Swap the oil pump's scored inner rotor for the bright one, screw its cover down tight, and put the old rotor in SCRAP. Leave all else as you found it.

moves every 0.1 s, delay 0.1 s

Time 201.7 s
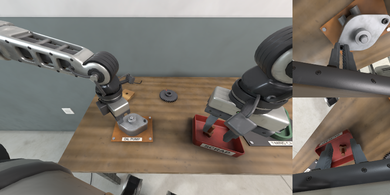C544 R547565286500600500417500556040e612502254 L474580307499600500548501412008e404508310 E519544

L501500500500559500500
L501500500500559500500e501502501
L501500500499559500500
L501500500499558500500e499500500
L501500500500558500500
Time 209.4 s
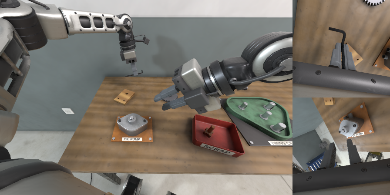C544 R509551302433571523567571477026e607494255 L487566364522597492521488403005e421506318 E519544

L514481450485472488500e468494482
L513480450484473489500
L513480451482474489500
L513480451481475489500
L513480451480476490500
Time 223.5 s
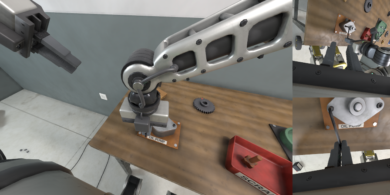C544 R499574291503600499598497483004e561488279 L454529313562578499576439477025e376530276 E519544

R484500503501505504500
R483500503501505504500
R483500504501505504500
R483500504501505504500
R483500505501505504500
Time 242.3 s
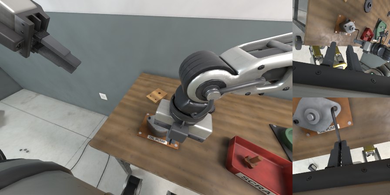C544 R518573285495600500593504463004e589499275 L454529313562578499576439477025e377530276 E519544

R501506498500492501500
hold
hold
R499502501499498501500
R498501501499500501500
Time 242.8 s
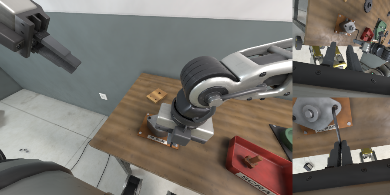C544 R518574284495600501595505468004e590500275 L454529313562578499576439477025e377530276 E519544

R497500502500502500500
R496499502500502500500
R497497502
R497495502501499501500
R498494501
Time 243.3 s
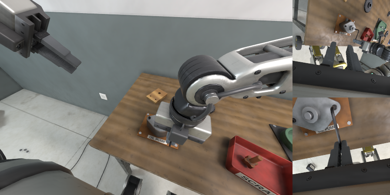C544 R518574284495600499593504463004e589499275 L454529313562578499576439477025e377530276 E519544

R498493501
hold
hold
hold
R497497500501499500500
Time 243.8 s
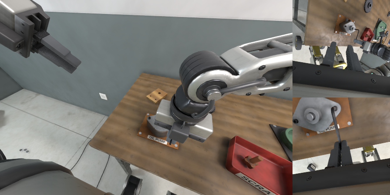C544 R518573285495600500593505463004e589499274 L454529313562578499576439477025e377530276 E519544

R497498500502499500500
R497500500503499500500
R497502500503500499500
R497502501502500499500
R497501501502500500500
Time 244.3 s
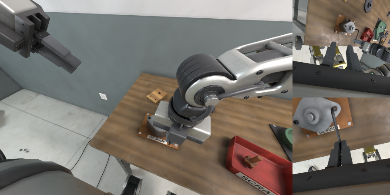C544 R517573285498600503592503460004e587498275 L454529313562578499576439477025e377530276 E519544

R498501501
hold
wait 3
R498500501502499501500
R498500501503499501500
R498500501503499501500
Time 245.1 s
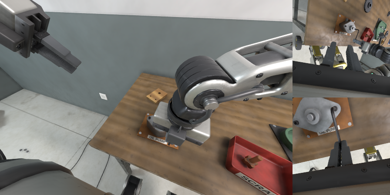C544 R517574285497600506591505460004e587497275 L454529313562578499576439477025e377530276 E519544

R498499501504498501500
hold
R499499501502499501500
hold
hold
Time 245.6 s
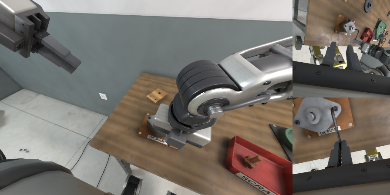C544 R517574285497600509592507460004e588497275 L454529313562578499576439477025e377530276 E519544

R499497501501499500500
R499496501
R499495501
R500495500
R500495500
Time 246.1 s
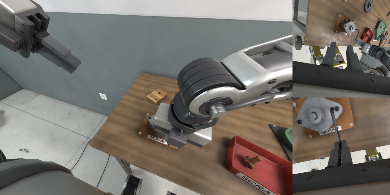C544 R517572285496599510592507461004e588496274 L454529313562578499576439477025e377530276 E519544

R500496500
R500497500
hold
hold
hold
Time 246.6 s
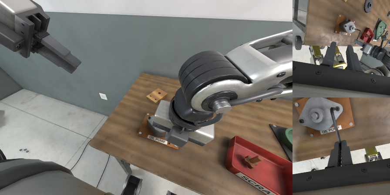C544 R517571285496599510592507461004e588495274 L454529313562578499576439477025e377530276 E519544

R500494500
R500487500 L501500500
R498480503 L506502500499501500500
R495477509499499500500 L514506500498501499500
R488478520498496499500 L527511501497502498500
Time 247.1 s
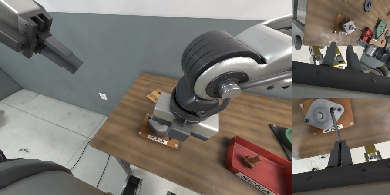C544 R516563287496599510592507462004e588493272 L457530313563578498575438477025e377529277 E519544

R482482529498494499500 L538514502496504498500
R483489529501495505500 L545516503496505498500
R486494523504497513500 L548518502495504497500
R490497516507499520500 L550518501495504497500
R491498510508500524500e535519488 L549517502495504497500e523472530
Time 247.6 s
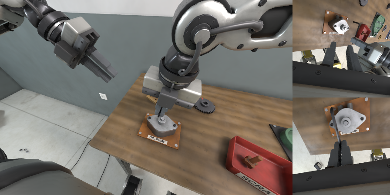C544 R508557300480597513592523469004e589497274 L481539314565574486571433477025e384516289 E519544

R492498508509500526500e537523485 L548517502496504497500e527474531
R493498508509500526500e536528484 L545517501496504497500e529480530
R494498507508500525500 L537518499497503498500e526486525
R495497506507499522500 L528518498
R497497504506499516500 L521517496500500499500
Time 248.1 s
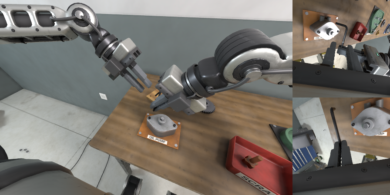C544 R504556304439575526571566476004e606512266 L502549314566571477567430477025e397506303 E519544

R498499503503500510500 L517517495
L512513496
R500500500501500501500 L508508497
L504504499
L501501500500500500475
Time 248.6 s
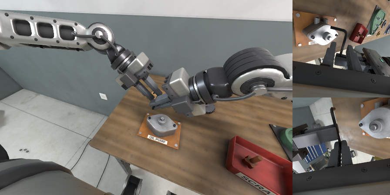C544 R504555304432568528565573479004e609516264 L508555312567571477567429477025e402506307 E519544

L500500500
hold
hold
R500499500499500500500
hold
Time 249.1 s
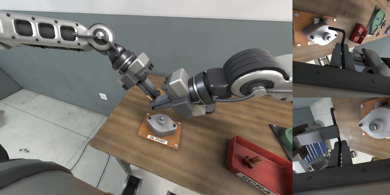C544 R504556304433568529565573479004e609516264 L509555312567571477567429478005e402506307 E519544

hold
hold
B500500496
B500500483
B500500466
L501501500501501500500 B500500450
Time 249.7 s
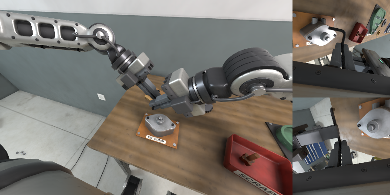C544 R504556304433568529565573479004e609515264 L509555312567570477567429478005e403506307 E519544

R502499500 B500500440
B500500436
R501499499 B500500438
B500500445
B500500457
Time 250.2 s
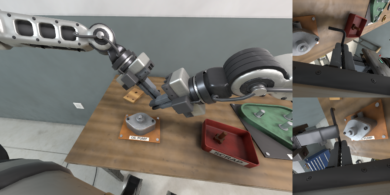C544 R504556304433568529565573478004e609516264 L509555312567570477567429478005e402506308 E519544

B500500474
hold
R499500500 L498501500
hold
hold
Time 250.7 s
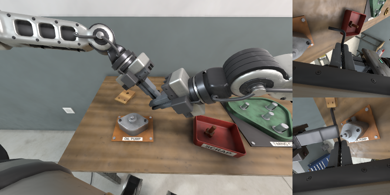C544 R504556304433568529565573479004e609516264 L509555312567570477567429478005e402506307 E519544

hold
R500500500500500500522 L500500500500500500500
hold
hold
hold
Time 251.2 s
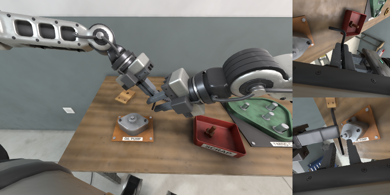C544 R504556304433568529565573479026e609515264 L509555312567570477567429478005e402506307 E519544

R501499499
R506494497
R512489495500500500534
R518486493
R526486490 L499500502501501500500
R536489488 L498502507504503501500
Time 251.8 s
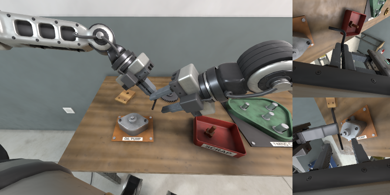C544 R510551302433568529565573479060e615515256 L509555312567570477567429478005e402506307 E519544

R544492485 L495505516507506503500
R548493484 L490509529513512505500
R549493484 L487512539517517507500
R547494485 L485515545519520508500
R542495487 L484515547519522509500
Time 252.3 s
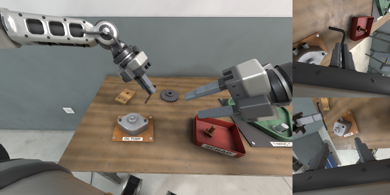C544 R535546294433568529564573479060e626521228 L504559327556580480564442450005e407507311 E519544

R530496490 L483515548519524509500
R518497494 L483514548518524510500e522498512
R508499498 L483514548516525510500e524498512
L483514548515526510500
L482514548514526511500
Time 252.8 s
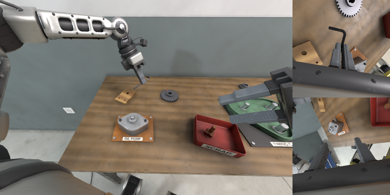C544 R546544290432568529565573479060e627523219 L494567353533593488538475411005e419508318 E519544

L483513548512526512500
L483513548511527512500
L484515547510527512500
L485517543508526512500
L488519535506522511500
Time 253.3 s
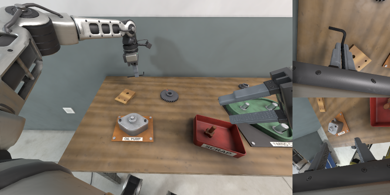C544 R546544290433568529565573479060e627523219 L485575379508600496493497400005e438514325 E519544

L492523522504513507500
L496527511
R500500500 L499528504
L500526501
L500518501
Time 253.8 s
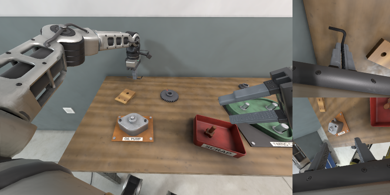C544 R546544290433568529565573479060e627523219 L482588387500600500477500403005e445522326 E519544

L500511500
L501508500
L500506500
L500503500
hold
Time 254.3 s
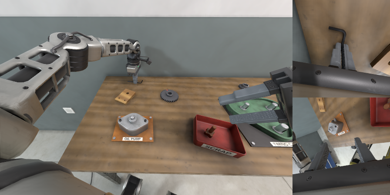C544 R546544290433568529565573479060e627523219 L482594387500600500477500403005e445524327 E519544

hold
L500500500500500500521
hold
hold
hold
